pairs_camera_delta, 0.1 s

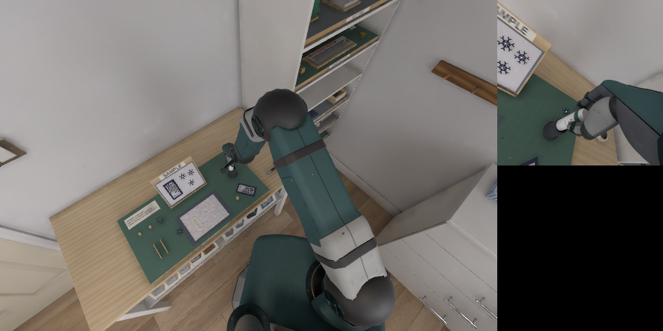R -81 -20 967, 0 50 87, -46 -77 44, 16, tips 16 28 124, 21 60 125, 4 58 124. Base. Camera 972, 0 -50 -86

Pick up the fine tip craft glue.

position x=+0 y=+10 z=+13 rotation rx=-0.3 ry=+0.1 rz=-0.1 grip=-15 thumb thumb_x=+1 thumb_y=+15 thumb_z=-4 index index_x=+0 index_y=-8 index_z=-2 middle middle_x=+0 middle_y=-6 middle_z=-2 | base forward=+0 left=+0 turn_left=+0.0
